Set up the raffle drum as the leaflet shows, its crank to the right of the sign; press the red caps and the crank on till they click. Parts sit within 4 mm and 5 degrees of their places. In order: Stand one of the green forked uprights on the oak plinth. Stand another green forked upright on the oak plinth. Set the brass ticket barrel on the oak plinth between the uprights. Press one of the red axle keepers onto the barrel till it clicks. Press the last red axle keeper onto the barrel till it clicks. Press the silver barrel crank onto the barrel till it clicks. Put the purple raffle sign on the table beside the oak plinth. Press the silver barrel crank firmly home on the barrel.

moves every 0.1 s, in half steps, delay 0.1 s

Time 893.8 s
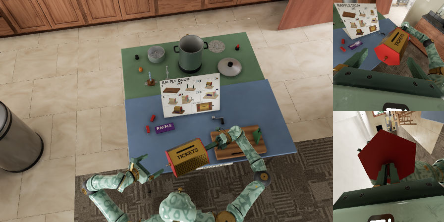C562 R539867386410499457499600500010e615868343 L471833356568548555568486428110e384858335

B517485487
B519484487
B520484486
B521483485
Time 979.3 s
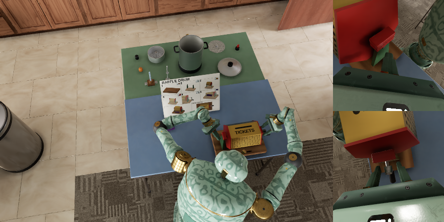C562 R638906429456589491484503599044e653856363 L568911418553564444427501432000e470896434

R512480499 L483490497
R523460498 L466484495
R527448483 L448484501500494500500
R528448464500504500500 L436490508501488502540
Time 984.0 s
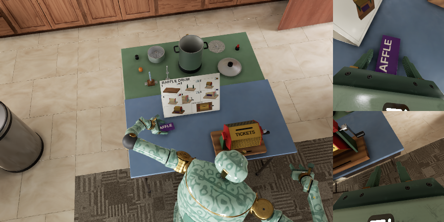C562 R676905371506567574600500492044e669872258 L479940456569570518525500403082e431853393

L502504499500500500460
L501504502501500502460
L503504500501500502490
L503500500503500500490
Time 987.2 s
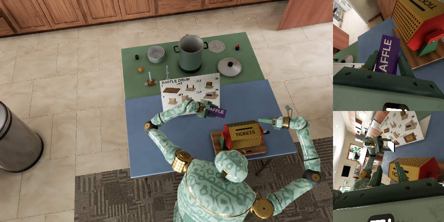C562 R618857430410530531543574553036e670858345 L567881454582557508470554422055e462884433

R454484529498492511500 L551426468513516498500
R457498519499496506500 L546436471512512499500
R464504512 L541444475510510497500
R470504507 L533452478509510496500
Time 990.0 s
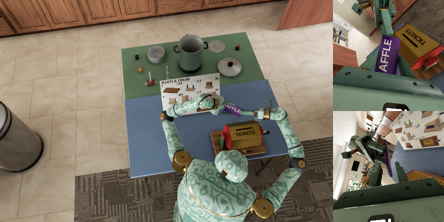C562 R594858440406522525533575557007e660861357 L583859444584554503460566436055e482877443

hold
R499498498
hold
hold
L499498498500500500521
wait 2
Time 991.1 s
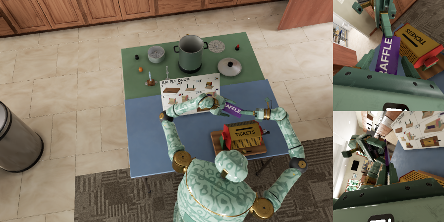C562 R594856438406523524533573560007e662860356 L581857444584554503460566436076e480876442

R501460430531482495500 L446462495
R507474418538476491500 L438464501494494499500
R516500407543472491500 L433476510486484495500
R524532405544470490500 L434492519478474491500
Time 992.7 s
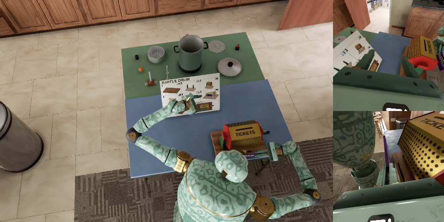C562 R620913389406535495488481598007e679888320 L539861460582541540539511408076e434852400

R511556512508496497500 L474510512485482493500
R502540526503498498500 L477508509488484494500
R498524534 L482506509489488496500
R497514527502500499500 L486504505493492498500
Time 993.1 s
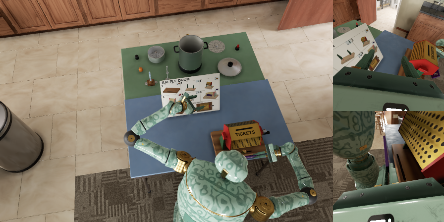C562 R620920394407536495486479597007e677892325 L534862462579542544548501412076e433849395

L492502503
R498500501 L497498500500498500500
hold
hold
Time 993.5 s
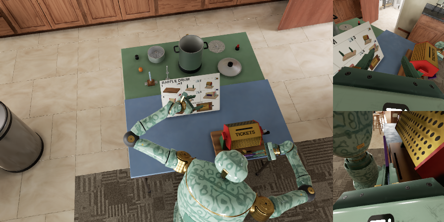C562 R620921395407536495486479597007e676892326 L534862462579542545550501413076e433849395

R501498512
R501498522499502498500
R500498527499502496500
R502498526498502494500
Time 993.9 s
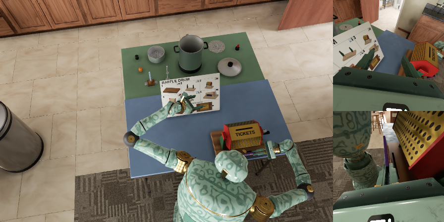C562 R620921399408538495487480597007e675892330 L534862463579542545550501413076e433849395

R502500523499502496500
R500500517
R501500512
R502500506
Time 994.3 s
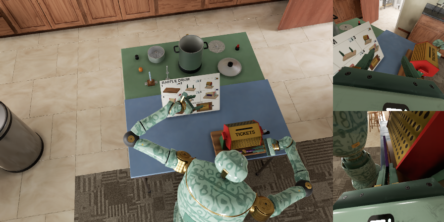C562 R621921403408539496487480597007e674891333 L534863463579542545549501413076e433849395

R500504503498500501500
R498506501494500502500
R498508501493500500500
R501508502492500499500
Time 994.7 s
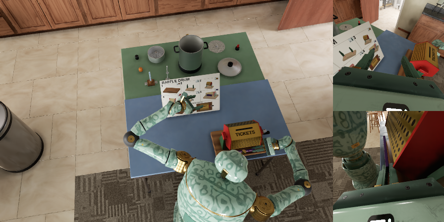C562 R621922403408538495487483598007e673892335 L534863463579542545549501413076e433849395

R502508503489498498500
R501508504488498497500
hold
R500502500497500500500
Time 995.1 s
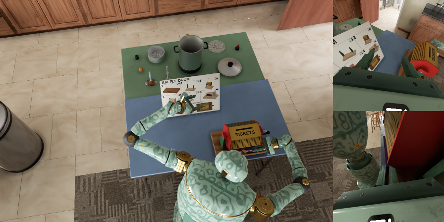C562 R621924404409540491486491599007e672891338 L534863463579542545549501413076e433849395

hold
R499498498
R499498498
R502500499499500498500
R506502501
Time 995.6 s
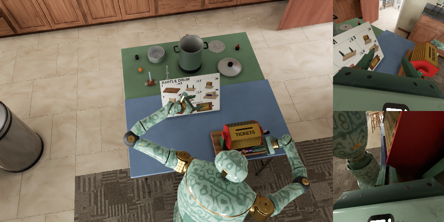C562 R621924404409540491486491599007e672891338 L534862463579542545549501413076e433849395

R503504500496500495500
R501506502497500492500
R500508500497500490500
R500508500498500491500
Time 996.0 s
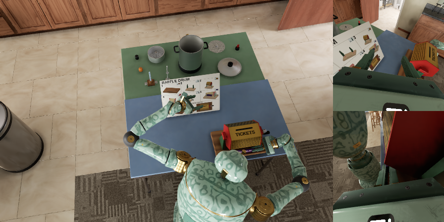C562 R621926405411544490486494599007e671890339 L534863463579542545549501413076e433849395

R500510500497500492500
R500510500
R500506500
R500502500500500497500
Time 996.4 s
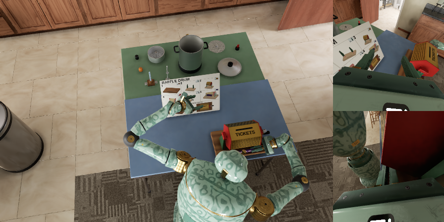C562 R621927405412546489486496599007e671890340 L534862463579542545549501413076e433849395

hold
hold
R502500499500500500510
R502500499500500500509
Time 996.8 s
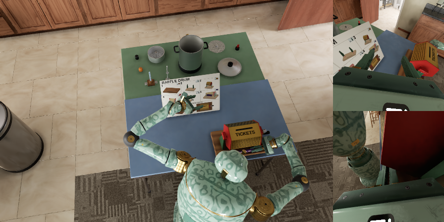C562 R621927405412546489486496599007e671890340 L534862463579542545549501413076e433849395

hold
R499498498
R502496499
R517488500
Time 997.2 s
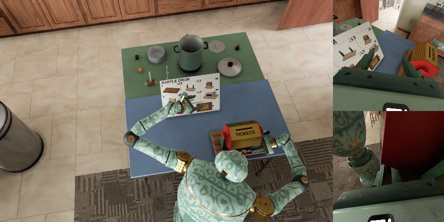C562 R621927405412546489486496599016e671890340 L534862463579542545549501413076e433849395

R536478501
R552464499
R560452493
R555440484e515456487
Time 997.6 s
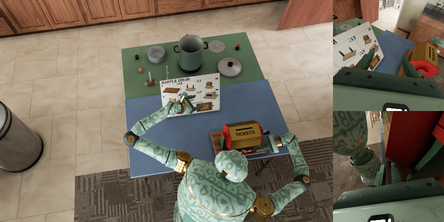C562 R633919404412546489486496599016e673885339 L534862463579542545549501413076e433849395

R542430476
R526428471
R516434471500500500540
R511442474500500500540
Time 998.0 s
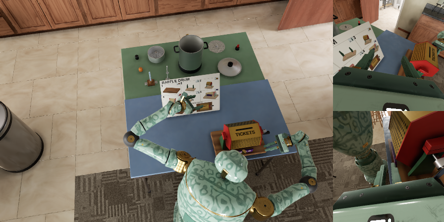C562 R638905399412547490486496599030e677877333 L534863463579542545549501413076e433849395

R511448477500500500540
R509460481500500500514
R505468484
R503482490
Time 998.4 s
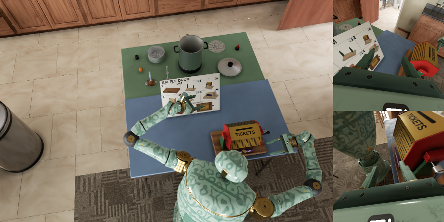C562 R640897395412547490486496599060e679873329 L534862463579542545549501413076e433849395

hold
hold
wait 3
R507508517508502494486
R516516535520504487500
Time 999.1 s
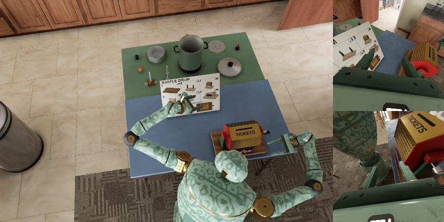C562 R640897395412547490486495599060e678873330 L534862462579542545549501413076e433849395

R525524551531508482500
R532530561536510478500
R537534570540512473500
R536536573541514472500
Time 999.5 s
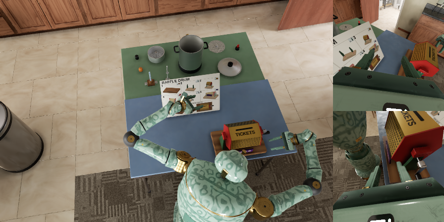C562 R647903409421561510490471595046e677874332 L534862462579542545549501413076e433849395

R534532569541512475500
R534528562538510477500
R529524553532510479500
R523520545527510483500
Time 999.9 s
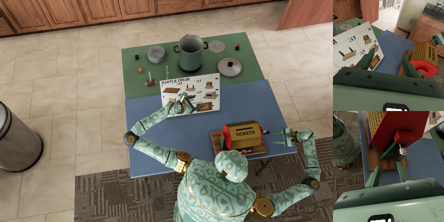C562 R653909421432567531490451586046e677877333 L534862463579542545549501413076e433849395

R517514537522508486500
R513510528517506490500
R508504514
R502502503503500498500
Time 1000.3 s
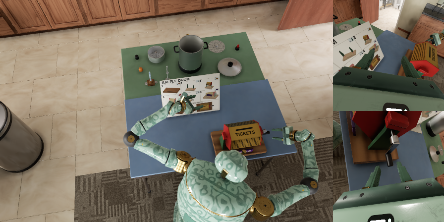C562 R656912428440567543490440579046e676879333 L534863463579542545549501413076e433849395

R500500500
hold
R498502501
R487514510
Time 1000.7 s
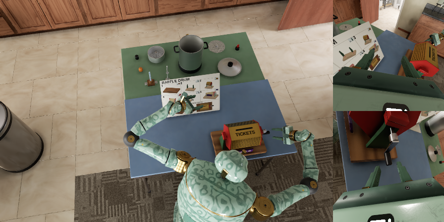C562 R656912429440567544489439579046e676879334 L534862463579542545549501413076e433849395

R474528519497500500500
R468536521
R468534521498498501490
R475528516
